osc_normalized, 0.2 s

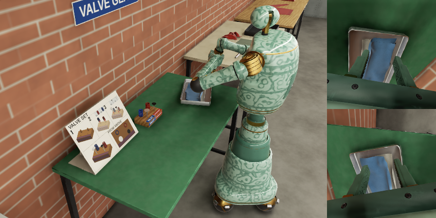R 444 -268 168, 34 0 -94, -90 -30 -32, 50. L 385 43 167, 33 1 -94, 90 30 32, 50. Base. Camera -260 1781 1151, 41 -74 -54, -88 -48 0

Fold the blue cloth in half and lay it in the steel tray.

done
